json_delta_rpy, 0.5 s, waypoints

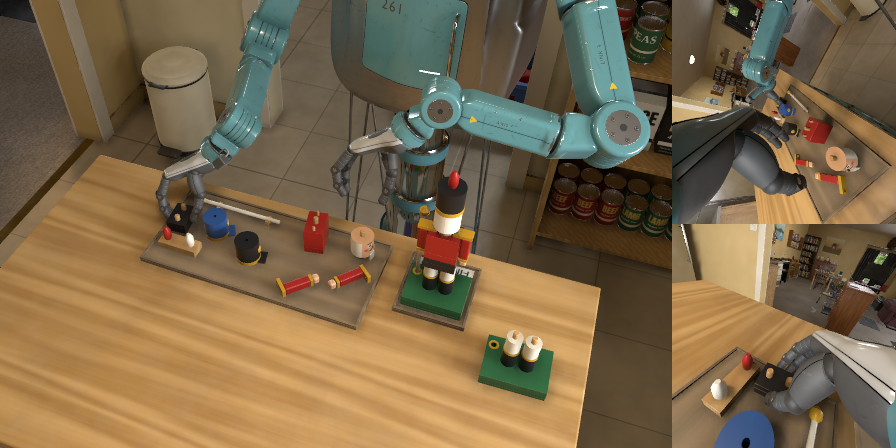R 500 -307 927, 44 11 -89, 23 -97 0, 37, tips 15 21 124, 21 72 125, 4 73 125. L 398 50 1068, 38 4 -92, -12 99 0, 55, tips 15 -12 124, 21 -82 125, 4 -82 126. Base. Camera 1219 454 1972, -59 -33 -73, -49 87 -1

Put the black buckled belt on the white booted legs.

{"right": {"position": {"x": -9.5, "y": 45.6, "z": 65.4}, "rotation": {"roll": -0.1, "pitch": 0.0, "yaw": 25.8}, "grip": 0.23, "thumb": {"thumb_x": 0.9, "thumb_y": 15.0, "thumb_z": -4.0}, "index": {"index_x": -1.0, "index_y": -10.0, "index_z": -2.0}, "middle": {"middle_x": 0.0, "middle_y": -6.0, "middle_z": -2.0}}, "left": {"position": {"x": -0.1, "y": 0.0, "z": 0.1}, "thumb": {"thumb_x": 0.1, "thumb_y": 0.3, "thumb_z": 0.0}, "index": {"index_x": 0.0, "index_y": -0.2, "index_z": 0.0}, "middle": {"middle_x": 0.0, "middle_y": -0.1, "middle_z": 0.0}}, "base": {"forward": 0.0, "left": -0.1, "turn_left": 0.0}}
